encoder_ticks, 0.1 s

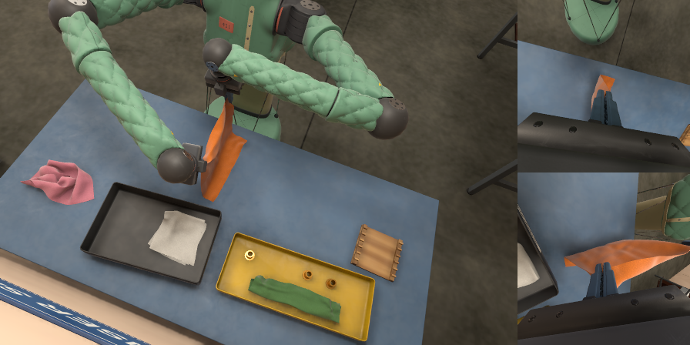R joints 112 10 -112 79 -38 94 140, 738 112 190, -53 -1 -85, -83 -16 53, 2. L joints 104 43 -84 132 116 -101 93, 494 109 224, -14 10 -98, -1 99 10, 2. Torso joints 546. Base. Camera 1150 373 1089, -45 -8 -89, -35 93 9
3319,2166,779,2945,1619,3122,3644,2,3232,2533,1095,3547,3370,904,3102,2,546,0,0,2048

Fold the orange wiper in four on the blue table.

3323,2180,762,2970,1602,3103,3648,0,3224,2502,1079,3546,3349,906,3122,0,546,0,0,2048
